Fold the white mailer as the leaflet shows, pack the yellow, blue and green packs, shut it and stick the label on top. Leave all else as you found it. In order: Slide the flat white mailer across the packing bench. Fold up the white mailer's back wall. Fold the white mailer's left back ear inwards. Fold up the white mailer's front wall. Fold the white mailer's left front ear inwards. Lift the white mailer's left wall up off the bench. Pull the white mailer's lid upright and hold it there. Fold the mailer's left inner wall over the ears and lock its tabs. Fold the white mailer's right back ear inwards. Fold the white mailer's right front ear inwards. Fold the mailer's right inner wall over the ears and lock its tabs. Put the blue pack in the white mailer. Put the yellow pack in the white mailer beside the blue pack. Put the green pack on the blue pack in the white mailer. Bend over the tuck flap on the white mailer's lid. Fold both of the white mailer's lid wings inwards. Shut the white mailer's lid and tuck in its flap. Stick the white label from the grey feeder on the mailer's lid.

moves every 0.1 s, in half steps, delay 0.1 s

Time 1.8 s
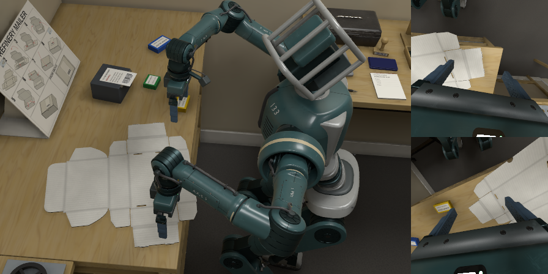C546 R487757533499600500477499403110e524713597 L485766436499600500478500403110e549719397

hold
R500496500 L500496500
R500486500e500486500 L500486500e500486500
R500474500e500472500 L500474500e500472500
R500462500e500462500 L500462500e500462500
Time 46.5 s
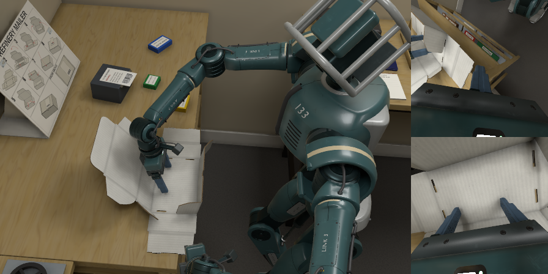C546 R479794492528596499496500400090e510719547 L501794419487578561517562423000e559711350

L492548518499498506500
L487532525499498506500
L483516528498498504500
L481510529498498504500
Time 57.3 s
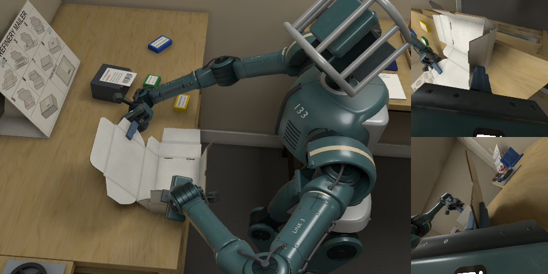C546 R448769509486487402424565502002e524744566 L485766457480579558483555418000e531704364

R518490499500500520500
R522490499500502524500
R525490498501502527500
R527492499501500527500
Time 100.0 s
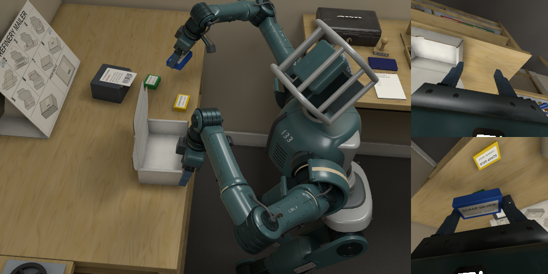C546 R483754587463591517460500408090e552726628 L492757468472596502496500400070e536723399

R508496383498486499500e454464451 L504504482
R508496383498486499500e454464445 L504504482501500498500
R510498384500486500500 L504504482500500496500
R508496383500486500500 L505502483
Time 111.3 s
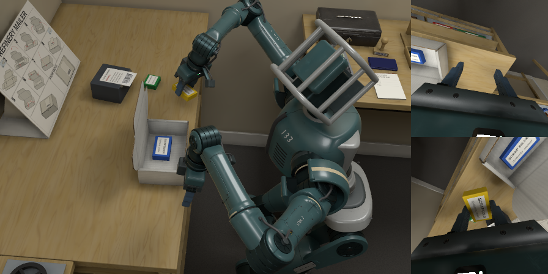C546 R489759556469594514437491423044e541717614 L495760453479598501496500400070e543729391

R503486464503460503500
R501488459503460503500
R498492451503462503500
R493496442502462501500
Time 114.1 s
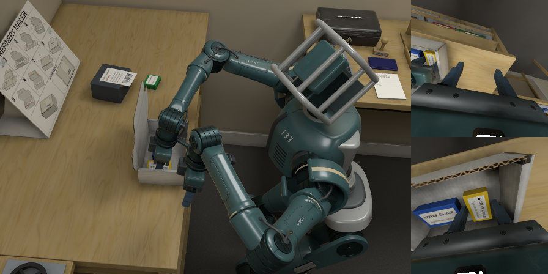C546 R471793501479598500497500400055e513732569 L495760453479598501496500400070e543729391

hold
hold
R502470501e506480496
R504438500
R509410500
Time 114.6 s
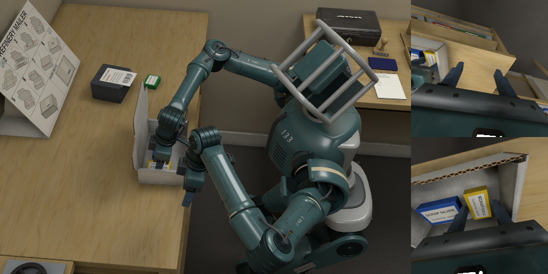C546 R471787501479598500496499400055e515729569 L495760453479598501496500400070e543729391

R516404503500504500500
R519414517497514501500
R518438530493526501500
R514464539490534502500
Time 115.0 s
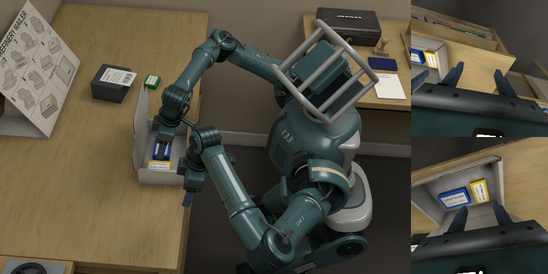C546 R475769504478598500487497401055e518721572 L495760453479598501496500400070e543729391

R513480541488536501500
R511488540488536501500
R511490540488538501500
R510490542490538502500e520484544
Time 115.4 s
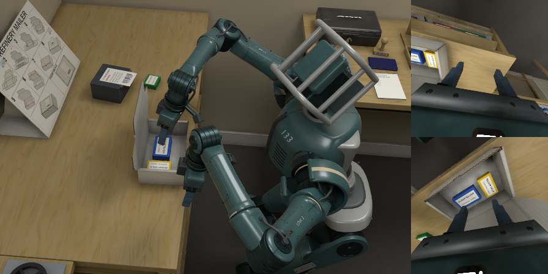C546 R477766513477597498461488409055e521718582 L495760453479598501496500400070e543729391

R510488542489536504500
R510488542490536502500
R511490540488536501500
R511490540488536501500
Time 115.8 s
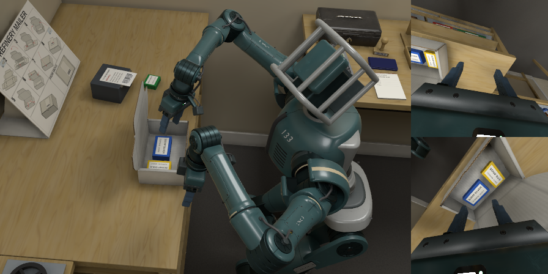C546 R480764521474596497438480424055e526716591 L495760453479598501496500400070e543729391

R512488542490536502500
R510488542490536502500
R510490542490536502500
R510490542489536504500
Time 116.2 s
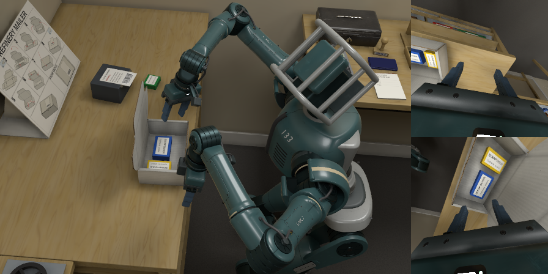C546 R482761530471596496421474444055e531715600 L495760453479598501496500400070e543729391

R510488542490536502500
R510488542488536501500
R510490542488536501500e531494533
R511490544488536501500
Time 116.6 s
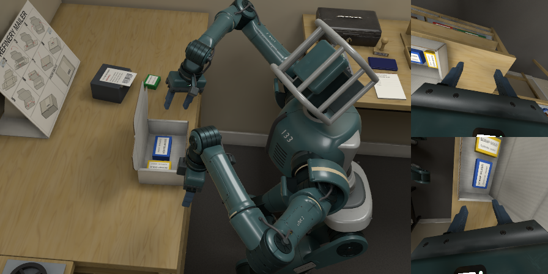C546 R484759538468595496411469466055e535715605 L495760453479598501496500400070e543729391

R508490545490536502500
R503492552491536500500
R500494559489536500526
R493500571491536496500
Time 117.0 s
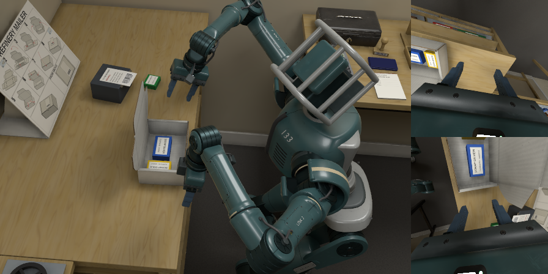C546 R485757550467594497406467497060e543716615 L495760453479598501496500400070e543729391

R482506580492534492500
R468516587496524489500
R458524591498514486500e506524522
R451528592498508484500e497522512
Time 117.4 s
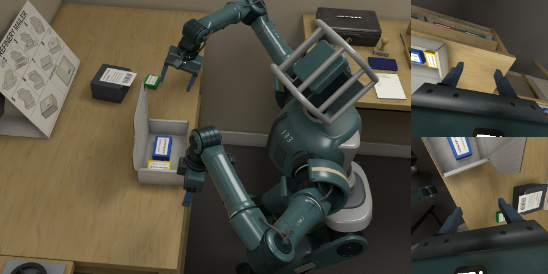C546 R479760568474596499405474516081e545721621 L495760453479598501496500400070e543729391

R447528590498506484500e488522503
R447530590501504483500e479522497
R447530590501504483500e474518491
R446530588501504483500
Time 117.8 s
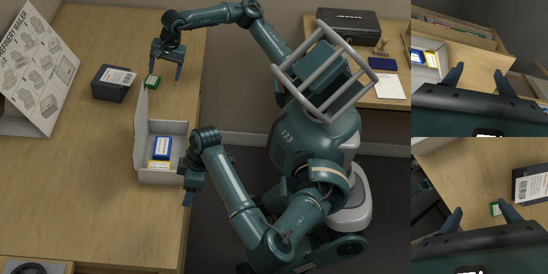C546 R468766588487599499403487520081e542725621 L495760453479598501496500400070e543729391

R446530588500504485500
R446528588500504485500
R450526583502504486500
R468516552501502492500
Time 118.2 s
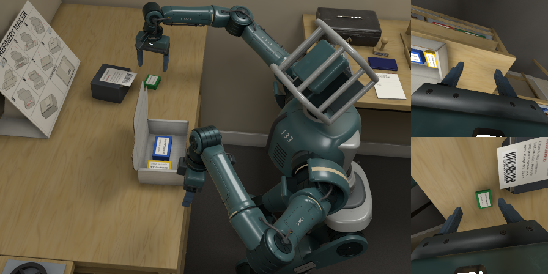C546 R459772604497600499403498523081e535729617 L495760453479598501496500400070e543729391

hold
R497498501502500501500
hold
hold
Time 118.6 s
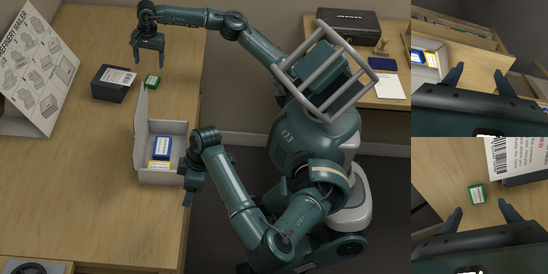C546 R456773609500600500403500523081e530731612 L495760453479598501496500400070e543729391

R503534499500502500500
R507568499
R506584501500502500500
R506576501500502500500
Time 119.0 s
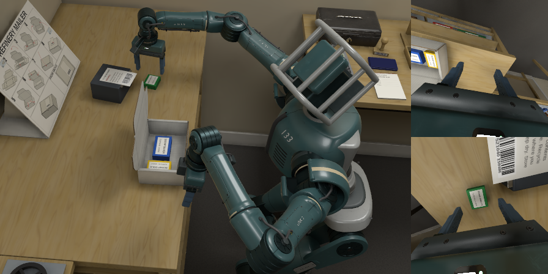C546 R457785609500600500403500524081e532735616 L495760453479598501496500400070e543729391

R504560500
R500542500
R500522500
hold
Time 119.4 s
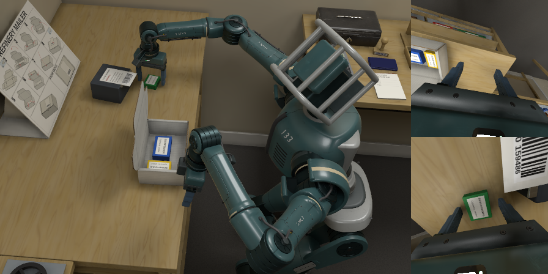C546 R457794609500600500403500525081e532739618 L495760453479598501496500400070e543729391

R500500500
R498498499500500500492
hold
R500500500500500500492
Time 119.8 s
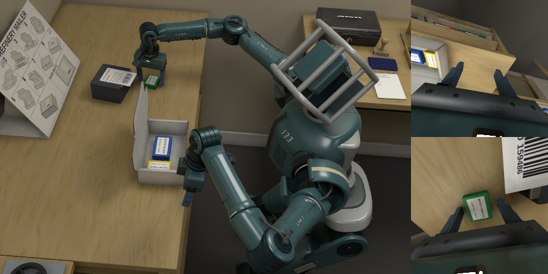C546 R457794609500600500403500525073e532739618 L495760453479598501496500400070e543729391

R500500500500500500492
R500500500500500500492
R500500500500500500492
R500500500500500500492
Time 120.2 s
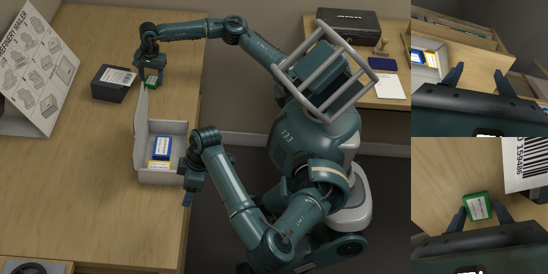C546 R457794609500600500403500525057e532739618 L495760453479598501496500400070e543729391

R500500500500500500492
R500500500500500500492
hold
hold
R500500500500500500492
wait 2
R500466500
